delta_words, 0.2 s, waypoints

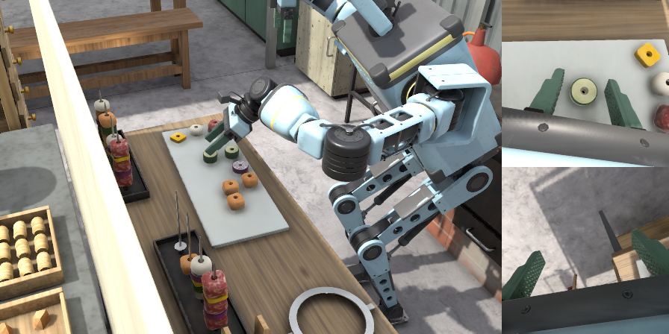R 108 612 1542, 0 100 0, 19 0 -98, 110. L -91 781 1167, -70 71 -5, -8 0 100, 52. Base. Camera 848, 1 59 81, 100 -2 0

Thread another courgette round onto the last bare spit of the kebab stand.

R right 0 L down 11 away 4 tipaway 0 B500500500
